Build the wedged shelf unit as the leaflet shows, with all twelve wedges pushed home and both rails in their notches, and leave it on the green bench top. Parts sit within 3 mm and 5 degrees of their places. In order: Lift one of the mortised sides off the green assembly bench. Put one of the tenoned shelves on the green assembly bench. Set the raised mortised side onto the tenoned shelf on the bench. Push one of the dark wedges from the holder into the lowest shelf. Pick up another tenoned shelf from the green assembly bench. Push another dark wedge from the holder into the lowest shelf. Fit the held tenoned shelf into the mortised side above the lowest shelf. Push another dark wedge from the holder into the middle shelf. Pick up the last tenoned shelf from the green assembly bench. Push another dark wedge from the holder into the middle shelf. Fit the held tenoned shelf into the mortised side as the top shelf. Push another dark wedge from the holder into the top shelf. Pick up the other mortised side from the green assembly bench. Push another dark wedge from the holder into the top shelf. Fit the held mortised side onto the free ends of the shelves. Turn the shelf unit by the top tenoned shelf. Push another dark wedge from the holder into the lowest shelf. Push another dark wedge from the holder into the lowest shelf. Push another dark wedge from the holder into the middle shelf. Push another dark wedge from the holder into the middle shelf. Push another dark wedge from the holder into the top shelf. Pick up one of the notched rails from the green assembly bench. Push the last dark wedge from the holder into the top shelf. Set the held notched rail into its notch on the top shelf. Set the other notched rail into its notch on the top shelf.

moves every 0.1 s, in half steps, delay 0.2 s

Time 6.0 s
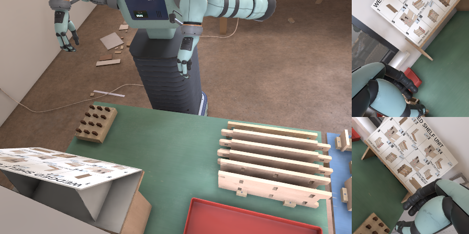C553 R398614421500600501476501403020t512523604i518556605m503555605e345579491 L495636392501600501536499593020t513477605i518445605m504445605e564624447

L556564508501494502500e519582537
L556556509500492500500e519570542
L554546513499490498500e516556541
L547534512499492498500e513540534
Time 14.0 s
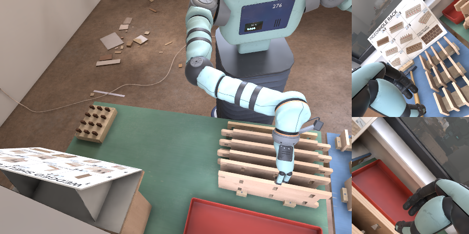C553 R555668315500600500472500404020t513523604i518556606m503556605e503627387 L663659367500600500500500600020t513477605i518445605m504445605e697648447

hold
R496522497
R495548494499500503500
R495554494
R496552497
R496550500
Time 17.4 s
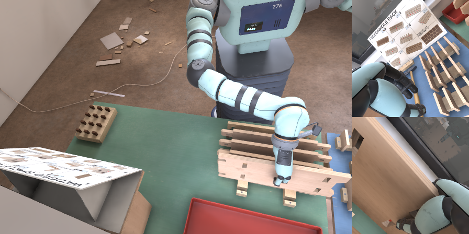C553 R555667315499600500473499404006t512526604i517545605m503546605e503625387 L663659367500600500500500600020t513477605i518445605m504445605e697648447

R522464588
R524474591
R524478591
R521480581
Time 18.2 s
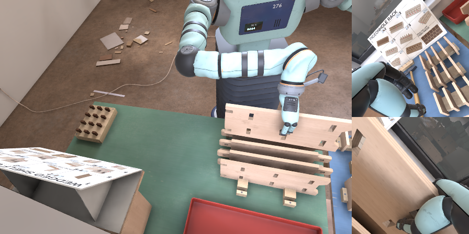C553 R563655346499600499473499404006t512527604i517545605m503546605e497616388 L663658367500600500500500600020t513477605i518445605m504445605e697648447

hold
hold
R497494504
hold
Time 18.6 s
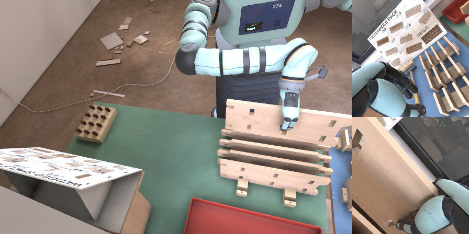C553 R564654347499600500473500404006t512527604i517545605m503546605e497615388 L663658367500600500500500600020t513477605i518445605m504445605e697648447

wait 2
B499498499
B497490495
B494480490
B491470485
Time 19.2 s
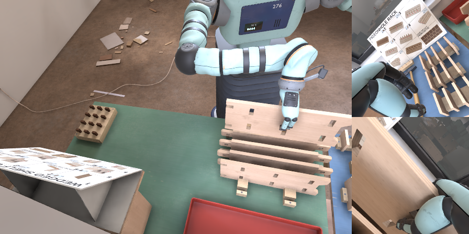C553 R562654348499600500472500404006t512527604i517545605m503546605e495615389 L662659367499600500501500600020t513477605i518445605m504445605e695648447

B488461480
B486452475
B484446472
B482442470
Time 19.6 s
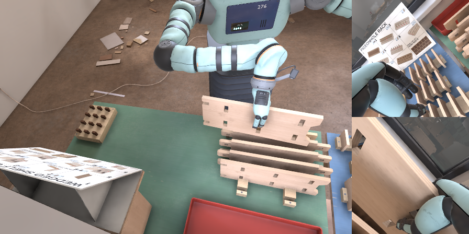C553 R536654353499600500466500406006t512527604i517545605m503546605e472615398 L637659366500600500507500600020t513477605i518445605m504445605e676648443

B480439468
B480437468
B481438468
B482441469
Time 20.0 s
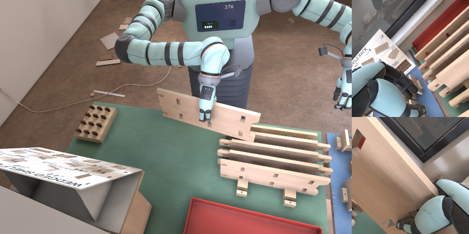C553 R498654364499600500457500410006t512527604i517545605m503546605e438615415 L599659368500600500516500599020t513477605i518445605m504445605e645648441

B483446472
B485452475
B487459479
B490469484
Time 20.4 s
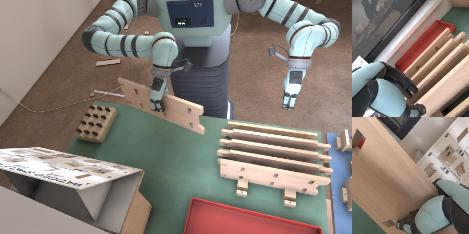C553 R463654378500600500450500414006t512527604i517545605m503546605e409615433 L564658373500600500525500597020t513477605i518445605m504445605e617648441

B494479489
B497489494
Rt502525489i500486494
hold
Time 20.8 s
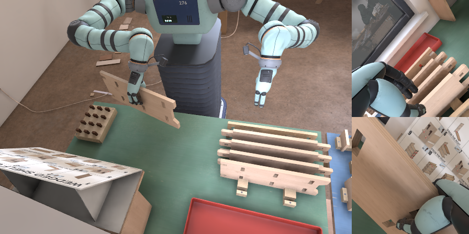C553 R449654385500600500447500415006t512527604i517545605m503546605e398615442 L549658376500600500528500596020t513477605i518445605m504445605e606649442

hold
hold
hold
hold
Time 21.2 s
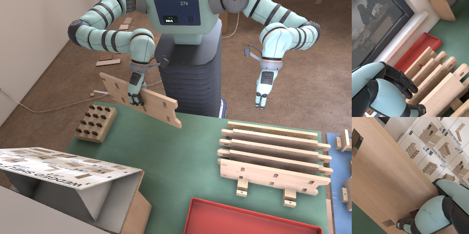C553 R450654384499600500447500415006t512527604i519546605m503546605e397615442 L551659375500600501528500596020t513477605i518445605m504445605e606648442

hold
hold
hold
R497496504499498503500 L498498501
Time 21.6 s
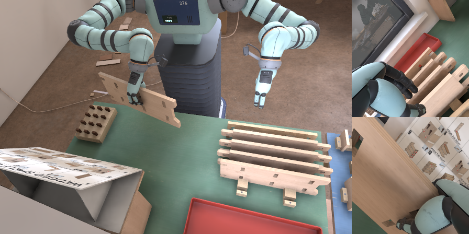C553 R450654384499600500447500415006t512527604i519546605m503546605e398615442 L551658375500600500528500596020t513477605i518445605m504445605e606648442

R486500503496490511500 L495510494
R476504501492482520500 L492526484
R469506500491478527500 L489538474
R465508498489474532500 L489542470
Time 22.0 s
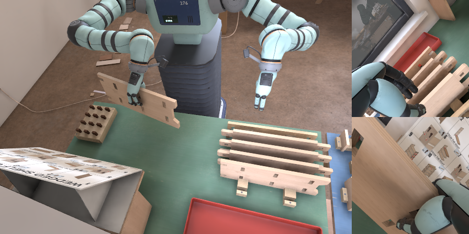C553 R447655384491600497453493412006t512527604i519545605m503546605e396617443 L550662373500600501528499596020t513477605i518445605m504445605e604651442

R465510498488474533500 L493534477497498499500
R464510500488474533500 L494522488
R462508501489474532500 L495510496
R462508499489474530500 L497502499
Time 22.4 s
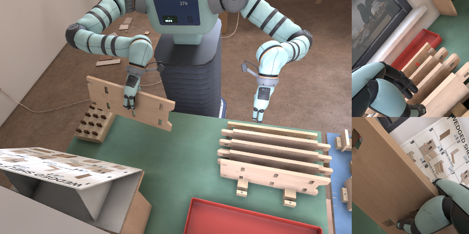C553 R439658382469594484475476406006t513527604i519545605m503546605e391621446 L549670367500600500528500596020t513477605i518445605m504445605e600657440

R462510499487474531500 L498498501
R464512500488474533500
R464512500488474533500
R464512500487474531500
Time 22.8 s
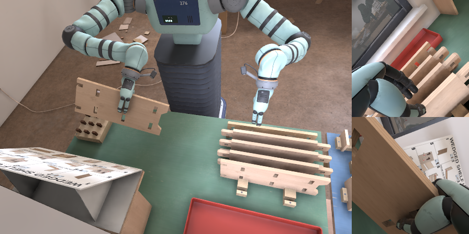C553 R430660381452582468502464407006t513527604i519545605m503546605e384624450 L548671367500600500527500596020t513477605i518445605m504445605e600657440

R464512500486476534500
R464512500486476534500
R464514500487476531500e475492526
R467514501487476531500e480488522
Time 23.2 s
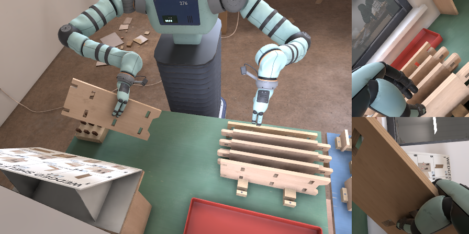C553 R422663379441563450529459414006t513527604i519545605m503546605e377625456 L548671367500600500527500596020t513477605i518445605m504445605e600657440

R471514501486476534500e481494521
R473514500486476534500
R474514502488476533500
R475516504488476533500
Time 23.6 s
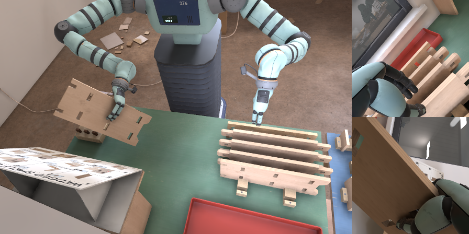C553 R415667378439542433554461426006t513527604i519545605m503546605e373623461 L548671367500600500527500596020t513477605i518445605m504445605e600657440

R479516502486476534500
R483516502486476534500
R486516503486476534500e497502504
R488518504485478532500e503502496
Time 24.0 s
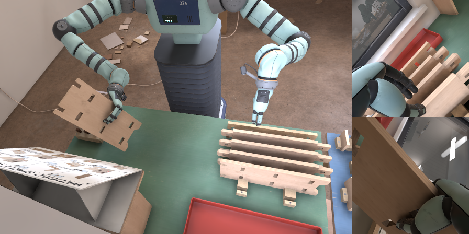C553 R411670378444519419576471441006t513527604i519545605m503546605e370624465 L548671367500600500527500596020t513477605i518445605m504445605e600657440

R492524502488480529500
R495530503490484525500
R497532504494492514500
R499528503
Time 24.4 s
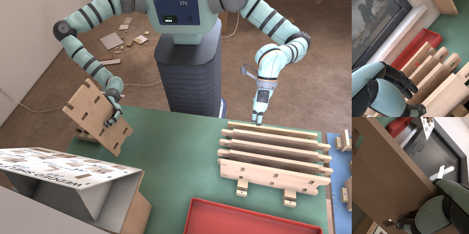C553 R409676378456499410589485456006t513527604i519545605m503546605e371626464 L548671367500600500527500596020t513477605i518445605m504445605e600657440

R501518502
R501506502500500500500
R501498502
hold
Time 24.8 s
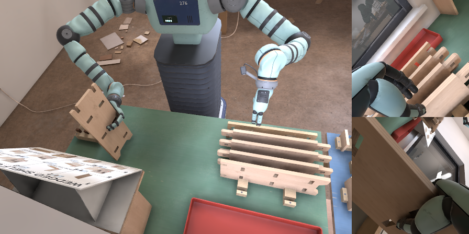C553 R409681378457497410589486457006t513527604i519545605m503546605e371630464 L548671367500600500527500596020t513477605i518445605m504445605e600657440

hold
R502504508501502497500 L517508489e493512499
R504510512499504494500t503525490i497485493m501493496 L535520476e491518505
R504512507500504496500 L547532465e491520505
R502510504 L553540462e491518505
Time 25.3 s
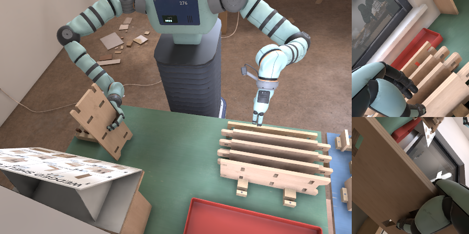C553 R409682378456498410589484456006t513527604i519545605m503546605e372632464 L551673365500600500528500596020t513477605i518445605m504445605e599659441

R499508503i493484491m500494497 L540544473e489522505
L520542486
R497506504 L504544495
Rt506526489i498486494 L501548502
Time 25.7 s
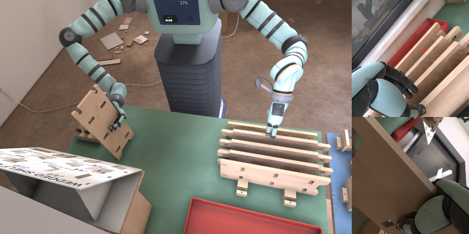C553 R410684379454498411588483455006t512526604i520545605m504546605e372633463 L560682358499600500528500596020t513477605i518445605m504445605e597664442

Ri499487494 L499552503
Ri500488495 L499558503
L499560503
Rt507526489i499487494 L500558500t500496500i500503500m500503500
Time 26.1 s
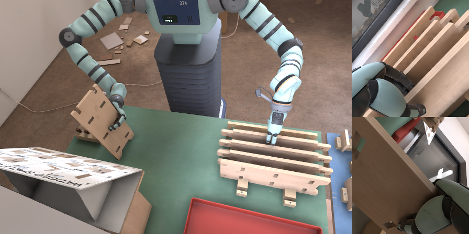C553 R410684379454499411588483455006t510526604i517545605m504546605e372633463 L561693358500600500528500596019t513477605i518445605m504446605e595669446

L500544500t500494500i500505500m500505500
L498528501t500494500i500505500m500505500
L498512501502500499500t500494500i500505500m500499500
Lt500499499i500505500
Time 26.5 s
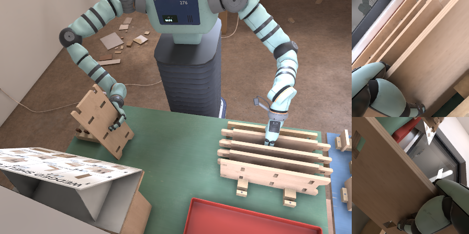C553 R410684379454499411588483455006t511526604i518545605m504546605e372633463 L560705358500600499527501596012t513474605i518448605m504450605e593673448

L501508502i500505500
Lt501492498i500503499m500501500
Lt502482495i499508496m500504499
Lt503475490i499513493m500507497
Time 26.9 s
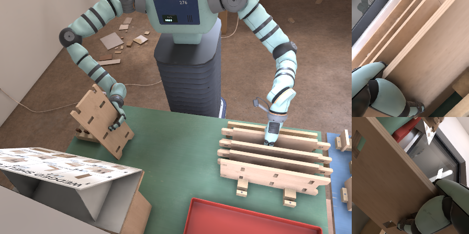C553 R409684379454498411588483455006t511526604i518545605m504546605e372633463 L560705358500600500527500596010t512474605i518452606m504450605e593673447

Lt503473489i499515493m500507497
Rt508526488
L501504502
L501488502
L500466500
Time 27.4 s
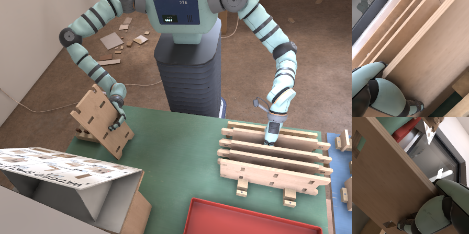C553 R410684379454498411588483455006t511527604i518545605m504546605e372633463 L560705358500600501527499596006t513471605i518453605m503452605e593673447

L500442500e506484490
L498424501e508478485
L496406502
L497392504
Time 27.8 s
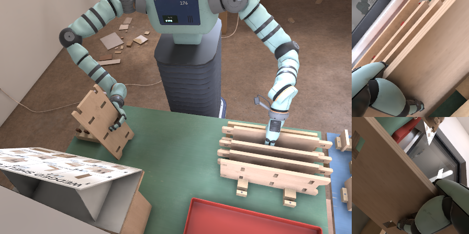C553 R410684379454498411588484455006t512527604i518545605m504546605e372633463 L561698358500600501527499596006t513471605i518452605m503452605e595669445

L498390501
L500398500
L501422502
L499450503
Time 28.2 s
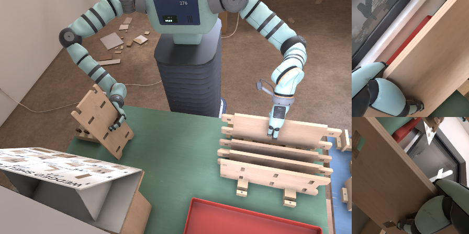C553 R410684379454498411588484455006t512527604i518545605m504546605e372633463 L560676358500600500527500596006t513471605i518452605m503452605e599658440

L499472503
L498484501
hold
hold
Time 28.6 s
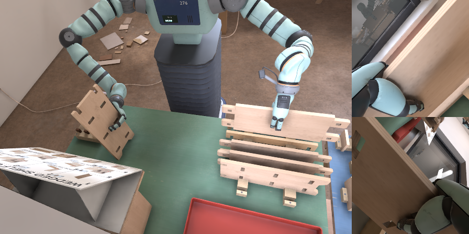C553 R410684379454498411588484455006t512527604i518545605m504546605e372633463 L561668358500600500527500596006t513471605i518452605m503452605e600654438

hold
L473488500495508489500e483504484
L445480497490518480500
L427470497487526475500
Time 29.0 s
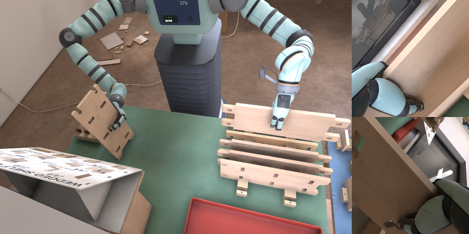C553 R410684379454498411588484455006t512527604i518545605m504546605e372633463 L560667358501600500528500596006t513471605i518452605m503452605e598655437

L419466499486530473500
L416464502484530472500
L413460506485532474500
Rt508526489i499486493 L413458510487534475500e449486457
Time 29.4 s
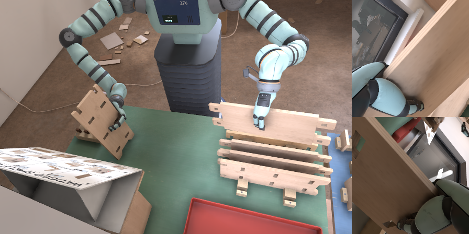C553 R410684379454498411588484455006t512527604i518545605m504546605e372633463 L545662356519597488547501588006t513471605i518452605m503452605e591652428

L417456513487534475500e446486460
L418452515486534478500
L419452517485534479500
Ri497485493 L420454518485534479500
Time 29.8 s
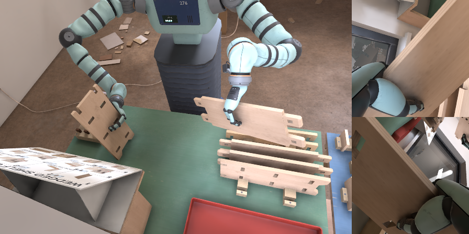C553 R410684379454498411588483455006t512527604i519545605m504546605e372633463 L526653357533590472567498574006t513471605i518452605m503452605e580648419

L422454519486536480500
L425454520486536480500
L429456518486536480500
L433460518485536483500e453490483
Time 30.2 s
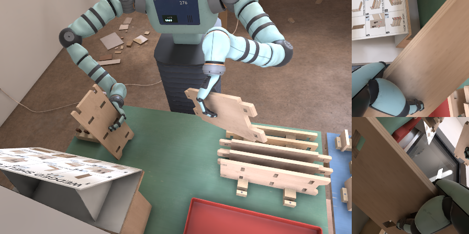C553 R410684379454498411588483455006t513527604i520545605m504546605e372633463 L509643360537580452584493554006t513471605i518452605m503452605e570642413

L438466516483536484500
L444472513481536485500t502475489m501507496
L449476510481536485500
L455482509481536485500
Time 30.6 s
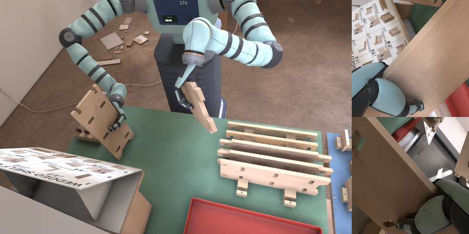C553 R410684379454498411588483455006t513527604i520545605m504546605e372633463 L494635362532568434594485530006t513471605i518452605m503452605e561640409

Rt509526488i497484492 L461488507483536484500
L463496503488532477500
Ri498485493 L468502498494528470500
Ri501488495 L471508497494526467500
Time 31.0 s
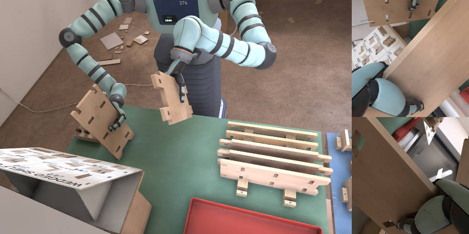C553 R410684379454498411588483455006t513527604i517545605m504546605e372633463 L484632363520554419597475507006t513471605i518452605m504451605e556639408

L475514495493526465500
Rt507526489i500486494 L479520495493526465500
L483526493493526468500
L486532494489526470500
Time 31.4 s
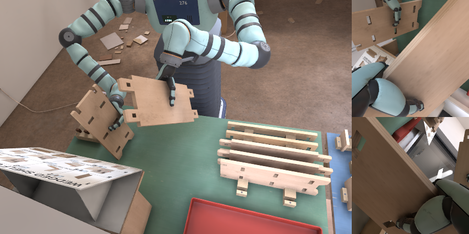C553 R409684379454498411588484455006t514527604i517546605m504546605e372633463 L477635361516546412586450490006t513471605i518452605m504451605e551636407

Ri495483491 L489536492488528468500e487520502
L491540491486528469500e491522505
L492542493487526471500e497520504
Ri499486493 L495544496485526471500
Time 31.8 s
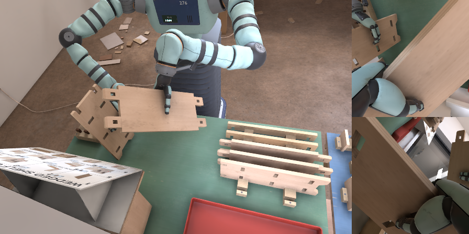C553 R410684379454498411588483455006t514527604i519545605m504546605e372633463 L474643359507536407568429478006t513471605i518452605m504451605e548639408

Ri500487494 L496550497485528470500
L498550496483528471500
L499554498481526472500
L501554502481526472500
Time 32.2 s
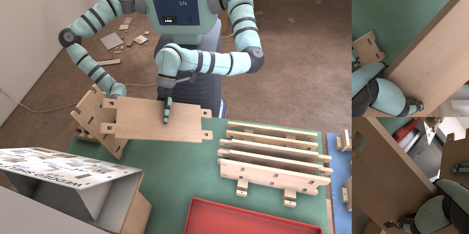C553 R409684379454499411588483455006t514527604i517546605m504546605e372633463 L471654357494524403544414476006t512471605i518452605m504451605e549643409

L502554504479526472500
L500556504479524472500
Rt506526488 L501556506477524473500
L500556509475524472500
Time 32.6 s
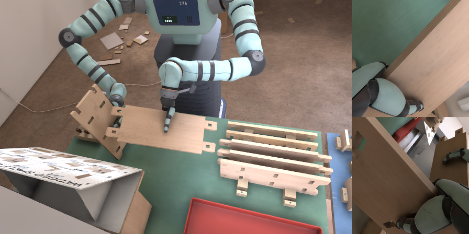C553 R409684379454499411588484455006t514527604i516546605m504546605e372633463 L471666357479512403520403484006t512471605i518452605m504451605e552649410

L501556511476522474500
L501544511481516480500
L502532508486512485500
L501518506491506491500
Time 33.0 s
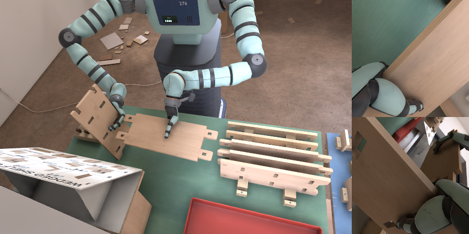C553 R410684379454499411588484455006t513527604i516546605m504546605e372633463 L470679358464501407498400500006t512471605i518452605m504451605e553653412

L502504504496502497500
hold
hold
Rt505526489i501487495 L501496502
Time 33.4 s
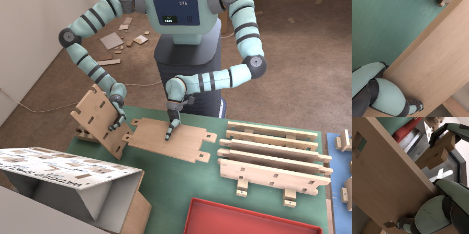C553 R409684379454499411588484455006t513527604i516546605m504546605e372633463 L470682359460498408492400506006t512471605i518452605m504451605e554654413

hold
L497508499t504475489m500509496
Ri497485493 L488526495498502501500
L480542492
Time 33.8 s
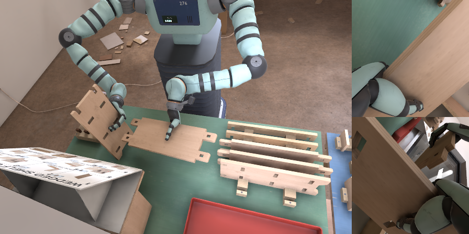C553 R410684379454498411588483455006t513527604i520546605m504547605e372633463 L469683359460498408492400506006t512471605i518452605m504451605e553655413

L478552491499502503500
Ri495484492 L475556490499502503500
L475558490499502503500
L477548494499502503500
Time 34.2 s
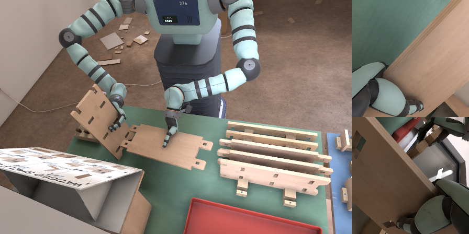C553 R410684379454498411588483455006t513527604i521545605m504547605e372633463 L464695356459496409494400507006t512471605i518452605m504451605e547659415

L479530502
L483514506
L491504505
L496498505
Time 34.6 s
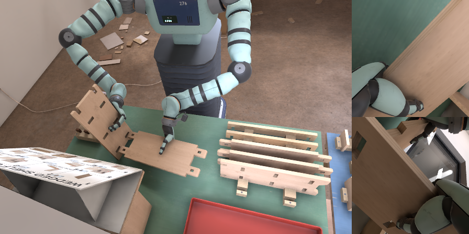C553 R410684379454499411588483455006t513527604i519545605m504547605e372633463 L459703356459495409495400508006t512471605i518452605m504451605e541662417

L496496505
L494498505
L489498505
L488498508
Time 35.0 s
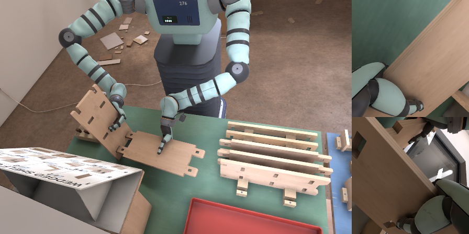C553 R410684379454499411588483455006t513527604i519545605m504547605e372633463 L457703356458495409495400508006t512471605i518452605m504451605e539663417

hold
L494496505
hold
hold
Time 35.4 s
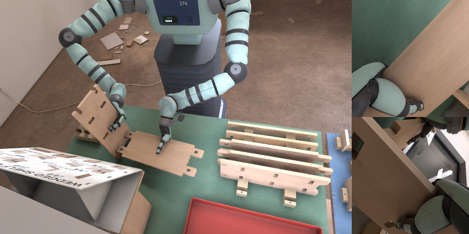C553 R410684379455499411588484455006t513527604i519545605m504547605e372633464 L456703357458495409495400508006t513471605i518452605m504451605e538663417

hold
L509494500
L521490496
L529478499
L531464504499500503500t505475489
